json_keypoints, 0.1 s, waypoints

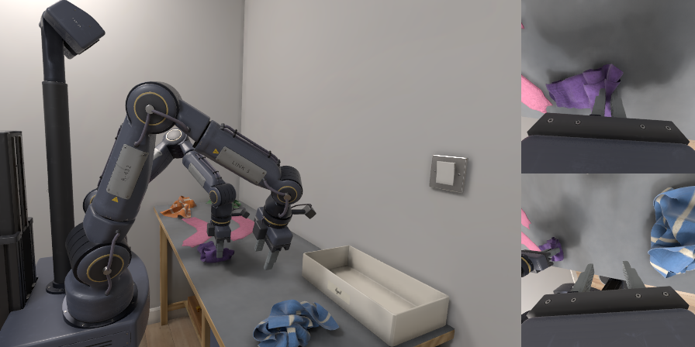R 437 -257 910, 0 42 -91, 0 -91 -42, 53. L 422 54 796, 2 18 -98, -11 -98 -19, 9. Base. Camera 94 -906 1231, 44 89 -14, 90 -44 4
{"right": {"points": [436.6, -306.9, 1019.5, 436.8, -223.7, 925.7, 436.9, -289.9, 895.3]}, "left": {"points": [418.9, 31.8, 914.2, 420.2, 39.6, 793.6, 423.5, 68.2, 799.0]}, "base": [0.0, 0.0, 0.000]}

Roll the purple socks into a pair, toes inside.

{"right": {"points": [436.6, -306.8, 1019.6, 436.8, -223.7, 925.8, 436.9, -289.9, 895.4]}, "left": {"points": [420.3, 45.9, 922.6, 420.6, 45.9, 802.0, 423.2, 70.4, 804.5]}, "base": [-0.1, 0.2, -0.001]}
